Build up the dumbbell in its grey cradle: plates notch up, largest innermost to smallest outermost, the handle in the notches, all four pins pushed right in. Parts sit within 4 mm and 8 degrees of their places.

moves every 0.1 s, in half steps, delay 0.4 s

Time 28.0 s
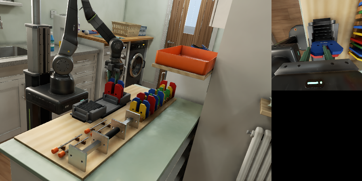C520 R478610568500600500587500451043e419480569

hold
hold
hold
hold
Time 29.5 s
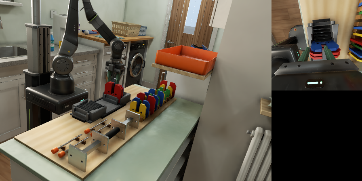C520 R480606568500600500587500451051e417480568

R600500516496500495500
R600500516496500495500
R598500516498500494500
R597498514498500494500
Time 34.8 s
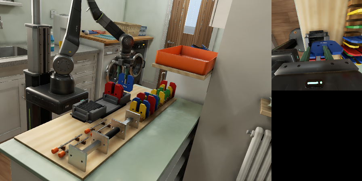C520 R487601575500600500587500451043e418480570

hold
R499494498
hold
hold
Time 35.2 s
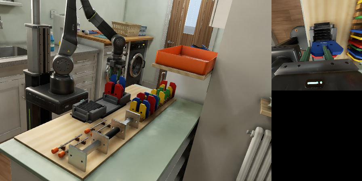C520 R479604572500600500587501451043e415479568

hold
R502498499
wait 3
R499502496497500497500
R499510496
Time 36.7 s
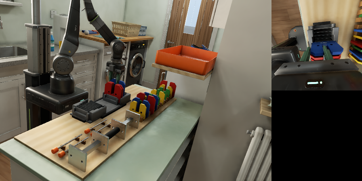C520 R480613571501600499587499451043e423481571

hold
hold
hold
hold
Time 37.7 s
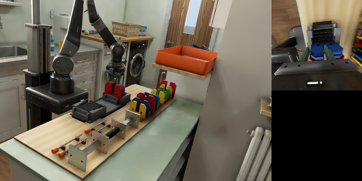C520 R480615571500600499587499451051e424481571

R565492537499500498500
R582500546
R588500552499500496500
R593500554498500494500
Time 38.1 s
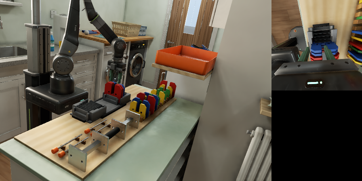C520 R483607574501600499587499451051e422481571

R592498555
R593498553499498496500
R592500551498500494500
R591500553498500494500
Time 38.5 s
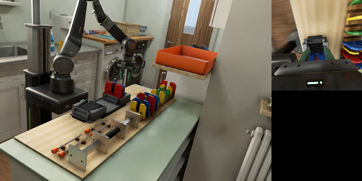C520 R502607584502600498587497451048e436485578

R591498553500500494500
R591498553500500494500
R591498553498500494500
R592500551
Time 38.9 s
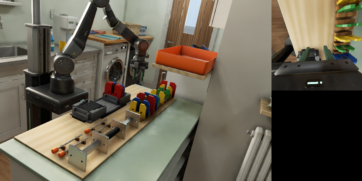C520 R526607598505600496587493451048e450492586

R591502547499500496500
R580508532
R566512516500498496500
R548516497
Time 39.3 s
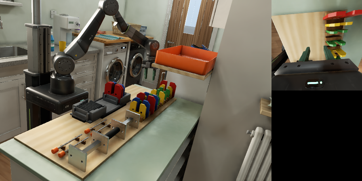C520 R544607608508599494587490451048e463503593

R532518488
R515516490
R504510494
hold
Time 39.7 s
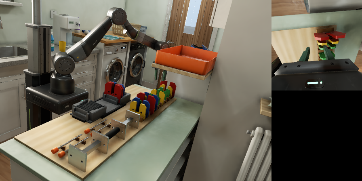C520 R561609614510599494587488452048e474513597

R497500499
hold
hold
hold
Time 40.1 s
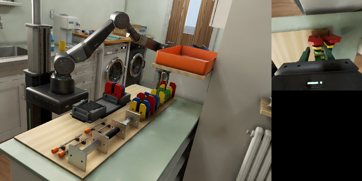C520 R564612612510599494587488452048e476515597

hold
R496496500
hold
R496496500
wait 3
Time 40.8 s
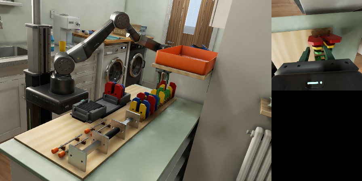C520 R564612612511599494587488452048e476515597

R499508498500502500500
R501520497
R503528497
R502532495
R500530496
R497520499500500500480
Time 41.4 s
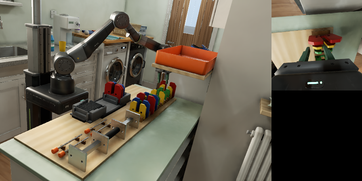C520 R564614612510599494586488451048e477516597

R491508504
R483500506
R485498506
hold
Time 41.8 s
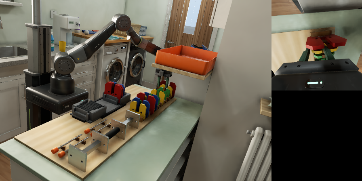C520 R565621612510599494586488451048e479519598

hold
hold
hold
R491486504
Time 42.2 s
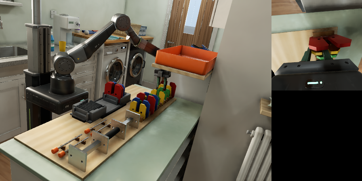C520 R563621613510599494586488451037e478518598

R480470510
R461446521
R442432528500500500500
R432432528501500502500
R425444522
R420460498501500502500
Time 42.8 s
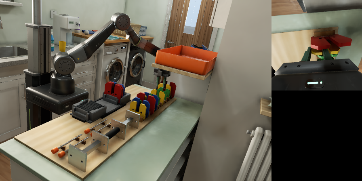C520 R561618614510599494586489451037e474514599

R418474471503500503500
R416486448503500503500
R415492438501500504500
R414494436
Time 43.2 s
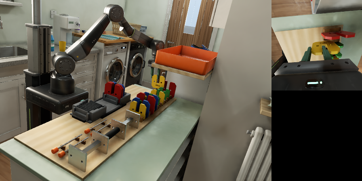C520 R545605620508600495587490451037e461502597

R414496436501500504500
R414496436501500504500
R416496436501500504500
R416496436
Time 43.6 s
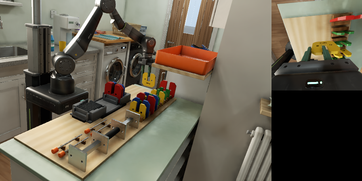C520 R527604609506600497587494451037e448492588

R416496436499500503500
R413494435500500504500
R416496436
R424500441501500502500
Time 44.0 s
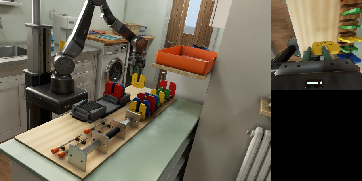C520 R508604595503600499587497451037e435485580

R435504448
R460508462
R480512475
R494508489
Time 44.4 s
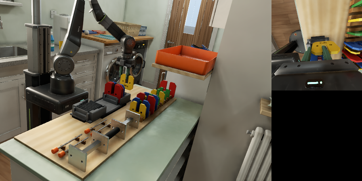C520 R488604580500600500587500451037e422481572

hold
hold
hold
hold
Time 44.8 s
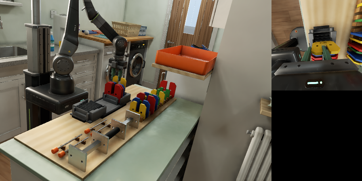C520 R482606574500600500587500451037e419480570

hold
R502498499
hold
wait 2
R497502497499498498500
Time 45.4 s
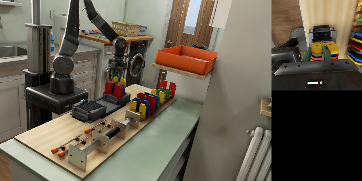C520 R482607574500600500587500451037e419480570

R497508497
R497512497
R499516498497500499500
R499522498
R499526498
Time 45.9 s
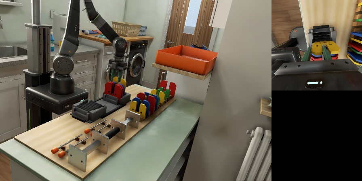C520 R482608574500600500587500451037e420480570

R499524498
R497518499500500500510
R497508499500500500508
hold
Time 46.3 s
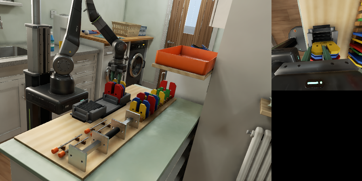C520 R482613574500600499587499451037e425482572

hold
hold
R500500500
hold
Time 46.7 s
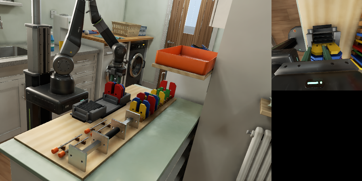C520 R482616574500600499587500451047e428482573

hold
hold
hold
hold
R500482500
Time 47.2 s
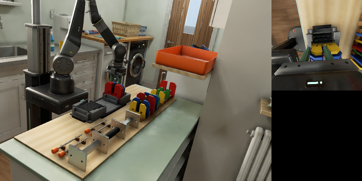C520 R482616574500600499587499451045e428482573

R503464501
R510458505
R526464507499500498504
R557480510
R584494513499500498500
R600500516499500496500
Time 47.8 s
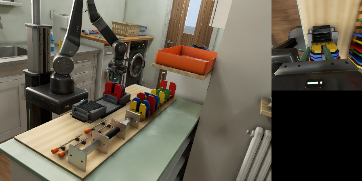C520 R483610574501600499587499451045e423481571

R606500515497500493500
R609500516497500493500
R609500516497500493500
R609500516497500493500
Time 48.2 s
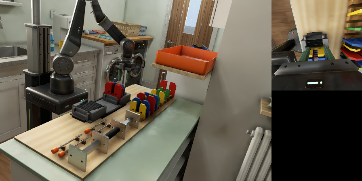C520 R500607577502600498587497452049e433484574

R607500513497500493500
R596504506498500494500
R583508499498500494500
R558514491
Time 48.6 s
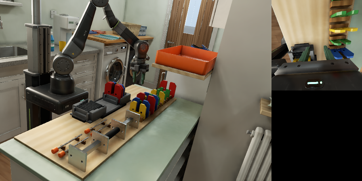C520 R525608581507600496587492452049e449491579

R536516487
R517514487
R506510493
hold
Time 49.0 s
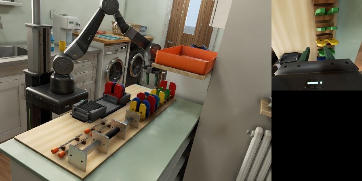C520 R544610581510599494587488452049e462498581

hold
hold
hold
hold
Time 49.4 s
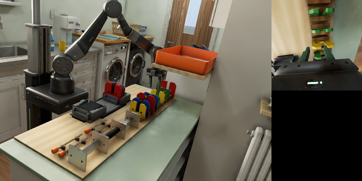C520 R546612580510599494587488452049e465501580

R496498500
hold
R496496500
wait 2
R497510499500502500500
R499522498
R501530497
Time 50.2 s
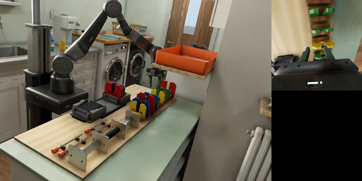C520 R546612580511599494587488452049e464500580

R500532496
R500528496
R499522498500500500479
R491510504
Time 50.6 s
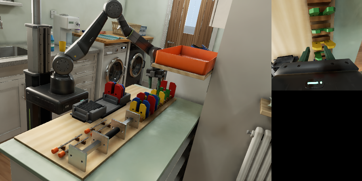C520 R546616580510599494586488451049e467502581

R484500508
R487496505
hold
R497498499
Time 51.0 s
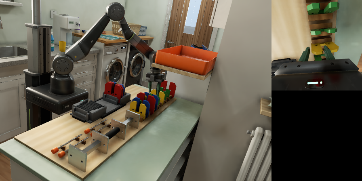C520 R547622579510599494586488451049e469504581

hold
hold
hold
R489484504
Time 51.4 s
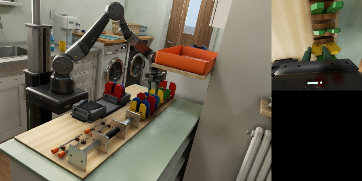C520 R545622580510599494586489451037e468503582

R478466510
R458446520502500499500
R438434528503500501500
R418436527501500504500
R405446521502500506500
R398462507504498505500
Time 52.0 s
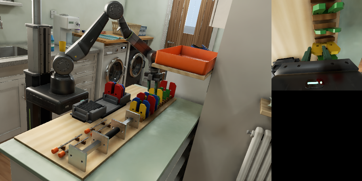C520 R542617582509599494586489451037e463499582

R393474494504498505500
R390486482502500506500
R392492475502500506500
R393496472502500506500
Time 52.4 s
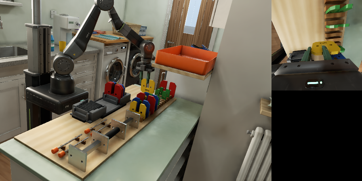C520 R521605587506600497587494451037e445489580

R399500470501500504500
R418504471501500502500
R443508473
R469510482
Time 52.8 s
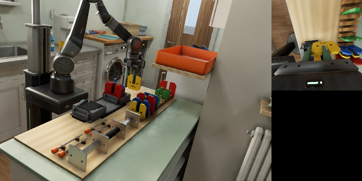C520 R500603584502600499587498451037e428482574

R490508491
hold
R499498498
hold
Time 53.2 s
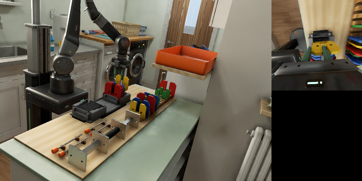C520 R484605578500600500587500451037e420480571

hold
hold
hold
R502498499
hold
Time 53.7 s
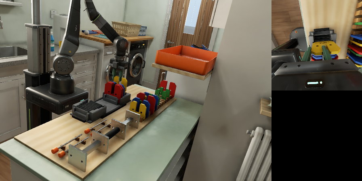C520 R484607577500600500587500451037e420480571

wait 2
R497502497
R496508495498500501500
R499514496
R499516498
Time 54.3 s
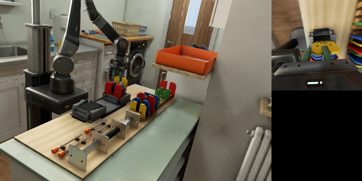C520 R484607577500600500587500451037e421481571

R499522498
R499526498
R499524498
R497520499500500500510
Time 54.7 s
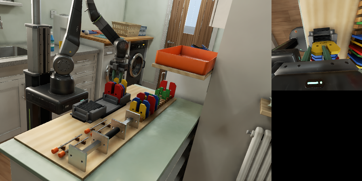C520 R484610577499600499587500451037e424481572

R497508499500500500508
hold
hold
hold
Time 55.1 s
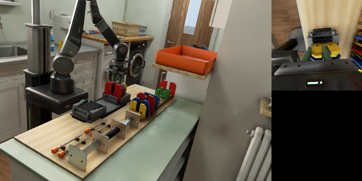C520 R484616577499600500587501451037e430483574

hold
hold
hold
R500482500
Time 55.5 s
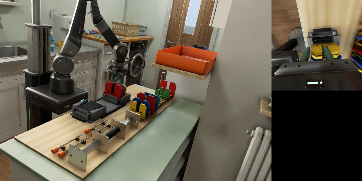C520 R484616577499600499587500451045e430483574

R503464503
R509454507499500498500
R522454513499500498497
R549468522
R572488532499500498500
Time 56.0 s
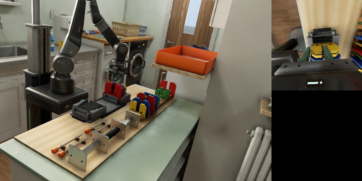C520 R484612577499600499587500451045e426482573

R588498541499500496500
R595500543499500496500
R598500544498500494500
R596500545498500494500
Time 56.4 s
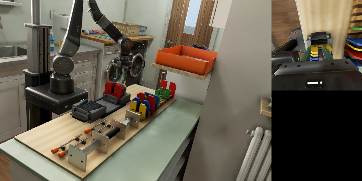C520 R494606582501600499587499451042e428483575

R595498543498500494500
R597498542498500494500
R596500545500500494500
R596500545500500494500
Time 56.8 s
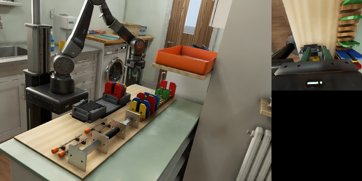C520 R516606592504600497587495451042e443489582

R597500540498500494500
R594506535498500494500
R581516523
R565526507500500496500
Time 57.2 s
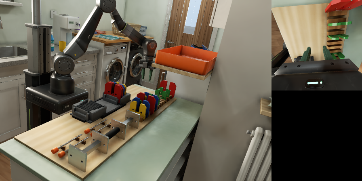C520 R538606602507600495587492451042e458498589

R545532494
R527532487
R514524491
R504512494
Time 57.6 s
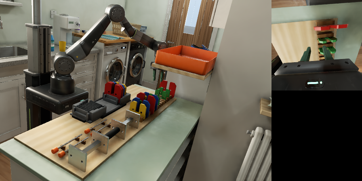C520 R557610607509599494587489451042e471509594

R499504498
R497500499
hold
hold
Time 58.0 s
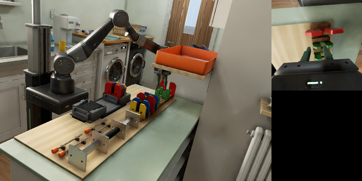C520 R561615605510599494586488451042e475513594

hold
hold
R496496500
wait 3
R499508498
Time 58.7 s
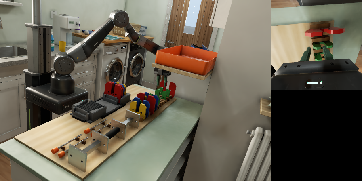C520 R561616605510599494586488451042e475513594

R499518498
R501526497497498499500
R501530497
R499528498500500500500
R499520498500500500480
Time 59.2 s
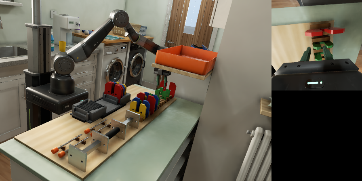C520 R561618605510599494586488451042e476514594

R492508501500500500500
R485500506
R487496505
hold
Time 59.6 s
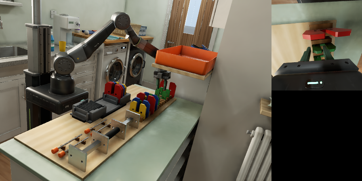C520 R562623605510599494587488452042e478517595

hold
hold
hold
R489484504
